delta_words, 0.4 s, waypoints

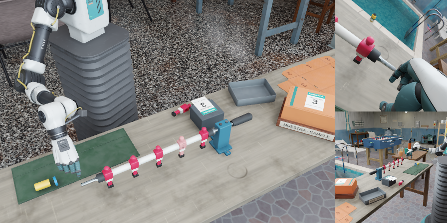R -351 928 728, 0 100 1, 46 0 -89, 27, tips 15 18 124, 16 76 125, 6 43 74, -10 41 66, -21 39 59. Base. Camera 1060, -1 67 74, 100 2 0

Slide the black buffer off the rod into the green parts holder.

R right 79 up 30 near 23 tipaway 0 open 1t500499500i499500500m500500500r500500500l500500500 B500500500
